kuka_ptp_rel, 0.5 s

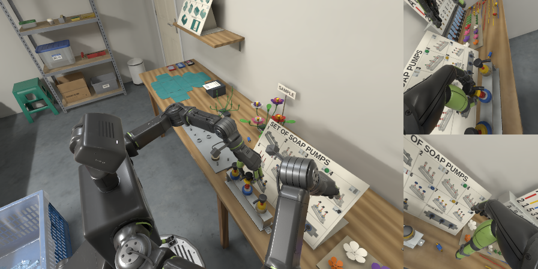R joints 100 55 -63 92 -105 96 -147, 530 -311 269, 0 0 -100, 100 0 0, 96, tips 15 -12 123, 21 106 124, 4 106 125, -13 107 122, -28 104 102. L joints 97 14 -79 88 87 -67 16, 478 -94 161, -1 0 -100, -49 87 0, 21, tips 16 -31 124, 23 -68 125, 5 -66 125, -10 -43 56, -22 -42 51. Torso joints 271. Base. Camera 134 -522 849, 29 71 -65, 89 -45 -9

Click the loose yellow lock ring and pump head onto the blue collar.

L: PTP_REL {A1 -2.69, A2 1.41, A3 -1.51, A4 3.32, A5 -4.29, A6 3.19, A7 1.87}
L: GRIP(6.0)
L: SET_thumb({thumb_x -2.0, thumb_y 1.7, thumb_z 0.8})
